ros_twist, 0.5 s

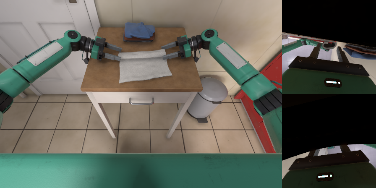R 694 -119 822, 0 93 -36, -100 0 0, 62. L 675 113 828, 0 -94 -35, 100 0 1, 56. Base. Head 0 56. Camera 127 0 1288, 56 0 -83, 0 -100 0

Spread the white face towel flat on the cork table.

right_twist: {linear: {x: 0.000, y: 0.000, z: 0.000}, angular: {x: 0.00, y: 0.00, z: 0.00}}
right_gripper: {position: 0.031}
left_twist: {linear: {x: 0.000, y: 0.000, z: 0.000}, angular: {x: 0.00, y: 0.00, z: 0.00}}
left_gripper: {position: 0.029}
cmd_vel: {linear: {x: 0.000, y: 0.000}, angular: {z: 0.000}}
head: {pan: 0.00, tilt: 0.00}
